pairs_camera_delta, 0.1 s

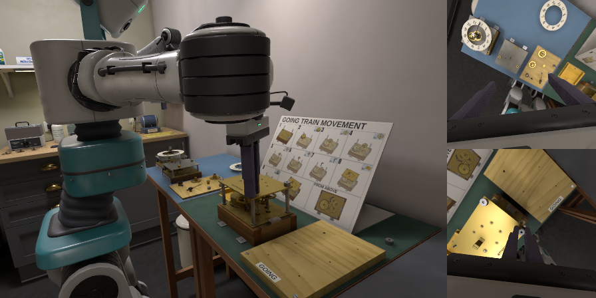R 66 94 598, 7 98 21, -49 22 -84, 14. L -182 -173 1042, 7 97 21, 91 3 -40, 128. Base. Camera 357, -7 -98 -21

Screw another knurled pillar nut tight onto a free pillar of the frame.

R: position x=+0 y=+1 z=+0 rotation rx=+1.8 ry=+26.4 rz=+5.7 grip=-14 | L: position x=+0 y=+0 z=+0 | base forward=+0 left=+0 turn_left=+0.0
